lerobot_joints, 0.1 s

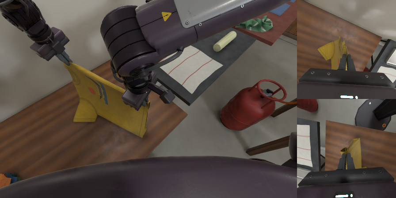R joints 127 10 -106 120 -71 22 143, 359 -9 234, 13 -9 -99, -80 58 -15, 4. L joints 118 46 -119 82 -75 20 0, 581 299 236, 13 -9 -99, 80 -58 16, 4. Torso joints 736. Base. Camera 125 -4 632, 52 -5 -85, -8 -100 0
{"right_j1.pos": 127.1, "right_j2.pos": 10.4, "right_j3.pos": -106.1, "right_j4.pos": 119.9, "right_j5.pos": -71.3, "right_j6.pos": 21.7, "right_j7.pos": 143.5, "right_grip.pos": 4, "left_j1.pos": 118.4, "left_j2.pos": 46.0, "left_j3.pos": -119.5, "left_j4.pos": 82.3, "left_j5.pos": -74.6, "left_j6.pos": 20.1, "left_j7.pos": 0.0, "left_grip.pos": 4, "t1.pos": 736.0, "forward.pos": 0.0, "left.pos": 0.0, "turn_left.pos": 0.0}

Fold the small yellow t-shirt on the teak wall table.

{"right_j1.pos": 133.4, "right_j2.pos": 12.3, "right_j3.pos": -108.9, "right_j4.pos": 120.7, "right_j5.pos": -69.3, "right_j6.pos": 24.3, "right_j7.pos": 137.8, "right_grip.pos": 5, "left_j1.pos": 121.1, "left_j2.pos": 48.0, "left_j3.pos": -118.4, "left_j4.pos": 85.4, "left_j5.pos": -75.6, "left_j6.pos": 19.7, "left_j7.pos": 4.6, "left_grip.pos": 0, "t1.pos": 736.0, "forward.pos": 0.0, "left.pos": 0.0, "turn_left.pos": 0.0}
